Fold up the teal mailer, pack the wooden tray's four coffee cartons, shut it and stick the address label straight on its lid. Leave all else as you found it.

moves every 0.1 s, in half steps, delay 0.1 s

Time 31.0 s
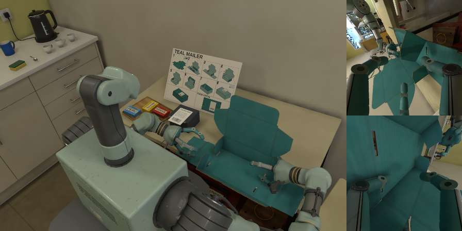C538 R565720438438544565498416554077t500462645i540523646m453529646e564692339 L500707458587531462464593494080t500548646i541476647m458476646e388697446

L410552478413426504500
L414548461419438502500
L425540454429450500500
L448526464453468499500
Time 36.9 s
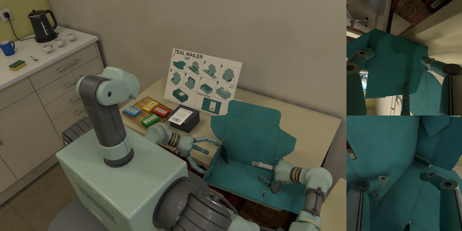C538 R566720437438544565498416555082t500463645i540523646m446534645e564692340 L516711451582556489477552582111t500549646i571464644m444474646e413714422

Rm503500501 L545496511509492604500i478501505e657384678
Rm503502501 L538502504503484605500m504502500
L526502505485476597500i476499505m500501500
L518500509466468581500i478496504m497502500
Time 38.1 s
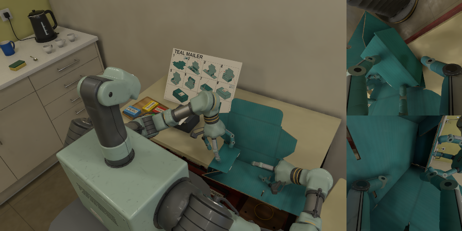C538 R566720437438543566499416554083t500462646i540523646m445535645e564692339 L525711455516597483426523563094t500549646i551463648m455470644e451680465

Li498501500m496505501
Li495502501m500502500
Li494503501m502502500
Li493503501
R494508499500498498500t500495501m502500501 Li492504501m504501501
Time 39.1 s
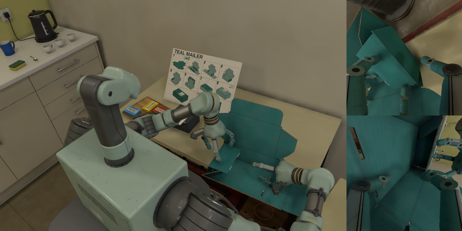C538 R566720435435544562496416555085t500463645i540524646m443536645e565690340 L525711456516598487424521562096t500549646i551463647m451472645e451680465

R513498485500496500500t500498500
R509502492t500498500
R503506495t500497500m501500500 L497508496
R500510498 L498502490
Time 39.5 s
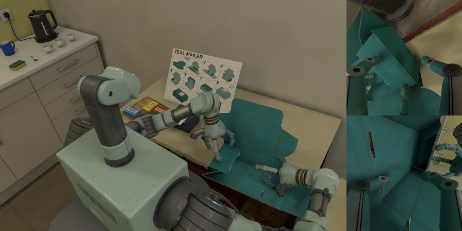C538 R568720433434544561494416554085t500463645i540524646m444536645e566689340 L525711456516598487424521562095t500549646i549463647m451472645e451680465

Rm501499500 L501498484500496498500
R500510498t500496501 L501498477492492483500i497503501
R500510498 L499498476483488465500i498502501
Rt500495501 L491498477475484446500e424600436
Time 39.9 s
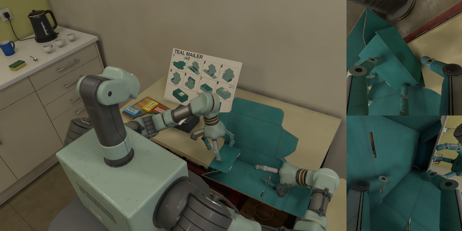C538 R568721433434545560494417555084t500464645i540524646m444536645e566689340 L526710454518597486424523561089t500549646i545467648m454474645e451680464

Rt500494501m500498501 L479496480472486432500e404618412
Rt500493501 L464496485474488426500e391622390
L452494485484492424500e388612374
Rt500492501m501497501 L446494485493492426500e394598361
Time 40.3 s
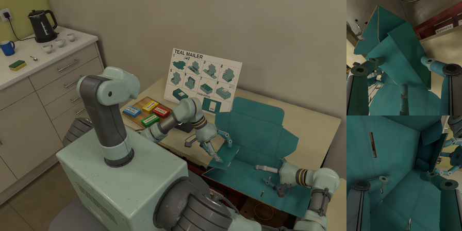C538 R568721433434545560493417555085t500464645i540524646m443537645e567689340 L525709450550583473434556550088t500549646i543467649m454474646e437697453

L445496483500492429500e407584348
Rt500491501m502496501 L449500482505488434500
L456502483507484443500
Rt500491501 L464504483508482451500
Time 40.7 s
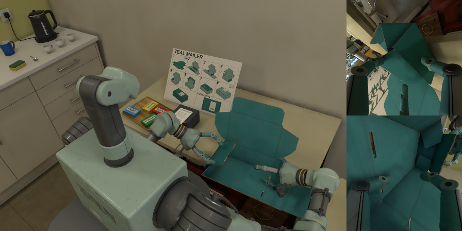C538 R568721433434545560494417555085t500463645i540524646m443536645e567689340 L517708447579555473460579546088t500549646i544467649m454474646e421712430

Rt500490501m502497501 L473502487507484464500
Lm501501500
Lm502501500
Rt500489502m502498501
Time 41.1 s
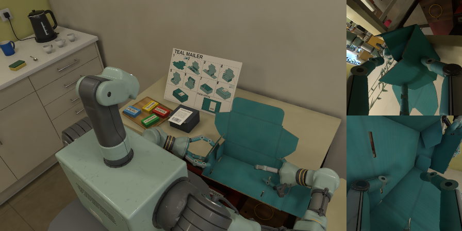C538 R568721433434545561494416555085t500463645i540524646m444535645e567689340 L512708445592536482476585546088t500549646i544467649m454474646e415717410

hold
Lm502501499
Lm503502499
Rt500488502m502498500 Lm503503499
Li513500498m503503499
Li515499499m504503499
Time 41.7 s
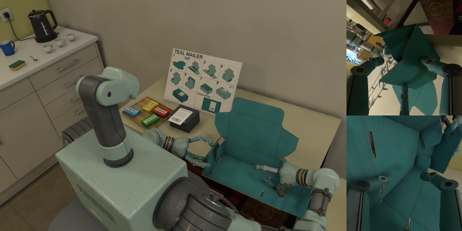C538 R568720433434544561494416555084t500463645i540524646m445535645e567689340 L512708445592535483476585546086t500549646i544467649m457477644e415717409

Rt500487501
Rm500499500 Li508497500
Li506497500
Rt500486502 Li506497500
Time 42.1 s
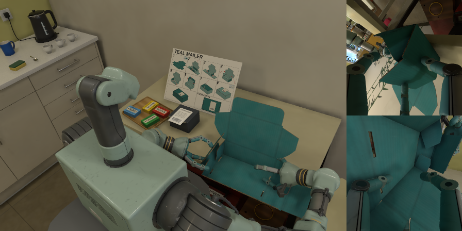C538 R568720433434544560494416554084t500463645i540524646m445535645e567689340 L512708445592535483476585546093t500549646i559466648m460479644e415717409

Li506497499
Li506497499
Li506497499
Rt500485502m500499501 Li505497499
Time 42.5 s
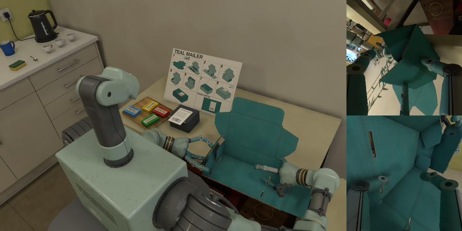C538 R568720433434544560494416555084t500463645i540524646m444535645e567689340 L512708445592535483476585546098t500549646i566462647m460479644e415717409

hold
hold
R500516498 L498500490506500499500
R500518498t500485502m501499500 L497502484514498499500
R500522498t500484502 L497504476520498498500e508506449
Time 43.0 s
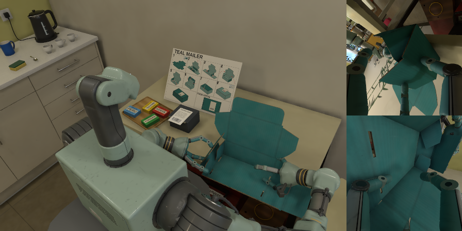C538 R568720433434544561494416554085t500462645i540524646m443535645e567689340 L512708445592535483476585547102t500549646i571459646m460479644e415717409

R499524496 L499506474528498496500
L500510471537500490500
R500524498t500483502 L499514476546500484500e491500426
Rt500482502 L501514484543506483500e475498456
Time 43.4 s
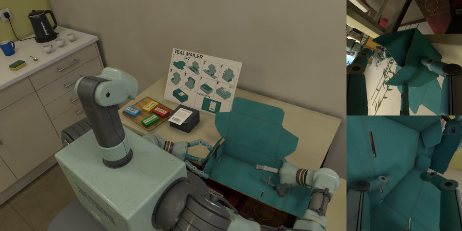C538 R568721433434544560494417555085t500463645i540524646m444536645e567689341 L511709441593535489478578558102t500549646i572459646m460479644e416718400

L503512493536508486500e473498489
Rt500481502 L509508506521508492500e485500515
Rm501498501 L513504516e502500520
Rt500480502 L515502521e511502522
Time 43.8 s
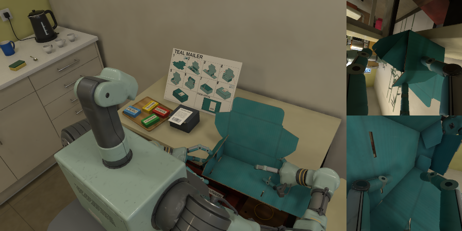C538 R568721433434545560494417555085t500464645i540524646m444536645e567689341 L512711439596529492487565574102t500549646i572459646m460479644e412717395

Rm501497501 L514500520e513500522
Rt500479502 L509500514e509500514
hold
Rt500478502 Li498501501
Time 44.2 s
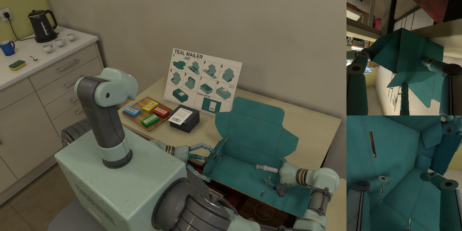C538 R568721433434545560494417555085t500463645i540524646m443536645e567689341 L514711442596528492488565575102t500549646i572459646m460479644e414718398

hold
Rt500477502m502497500 Li497501501
Li497502501
hold
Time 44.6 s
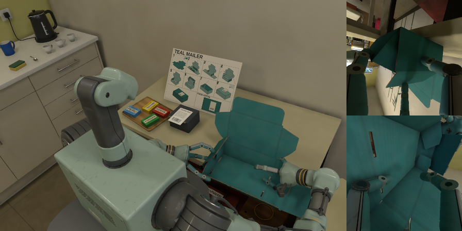C538 R568721433434545560494417555085t500463645i540524646m444536645e567689341 L514711443596528492488565575101t500549646i571459647m460479644e414717398

Rt500476502m501497501
L502500502i500501501
Rt500475502 L503500504i502500500
Li503499500
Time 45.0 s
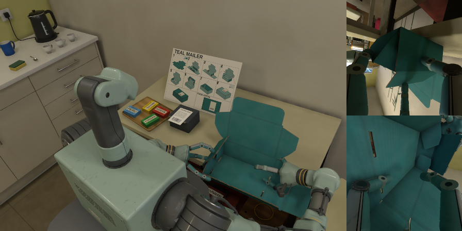C538 R568721433434545560494417555084t500463645i540524646m444535645e567689341 L514711443596528492488565575100t500549646i570460647m460479644e414717398

L502500502i501499499
Rt500474501m500498500
hold
hold
